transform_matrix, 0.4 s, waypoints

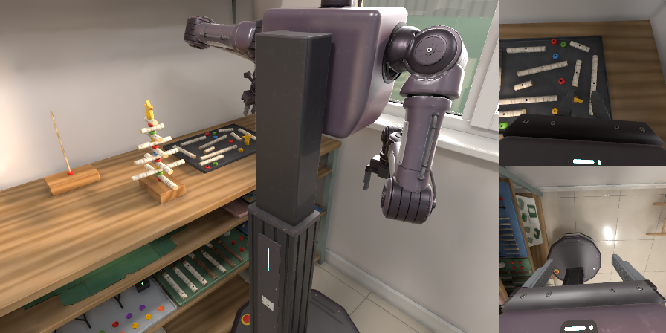R 308 -105 23, 0 0 -100, 0 -100 0, 110. L 334 558 161, 11 49 -86, 98 -21 0, 31. Base. Camera -664 -414 611, 63 62 -47, 69 -72 -1
right matrix: 1.000 0.000 -0.002 0.308 0.000 -1.000 -0.002 -0.105 -0.002 0.002 -1.000 0.023; gripper: 0.110
left matrix: 0.185 0.977 0.109 0.334 0.844 -0.214 0.491 0.558 0.503 0.001 -0.864 0.161; gripper: 0.031
base: 0.000 0.000 0.000

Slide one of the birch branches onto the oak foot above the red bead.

right matrix: 1.000 0.000 -0.001 0.308 0.000 -1.000 -0.001 -0.105 -0.001 0.001 -1.000 0.023
left matrix: 0.196 0.974 0.110 0.375 0.843 -0.225 0.489 0.534 0.501 -0.003 -0.865 0.077
